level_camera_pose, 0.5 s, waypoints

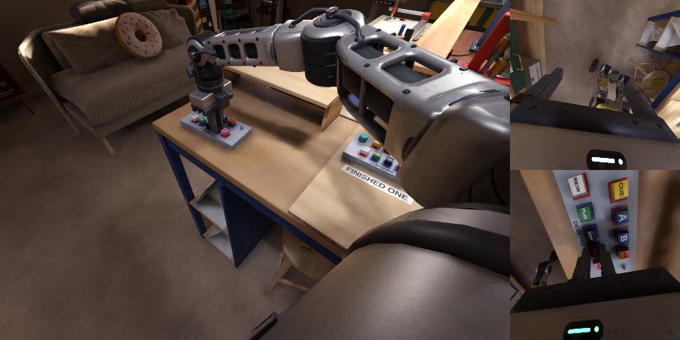R -110 394 517, 0 100 0, 56 0 83, 17. L -422 120 -64, 0 100 0, 62 0 78, 110. Base. Head -34 49. Camera 435, 0 75 66, 100 0 0
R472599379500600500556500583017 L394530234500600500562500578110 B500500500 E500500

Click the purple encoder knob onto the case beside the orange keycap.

R472598379500600500557500582032 L394530234500600500562500579110
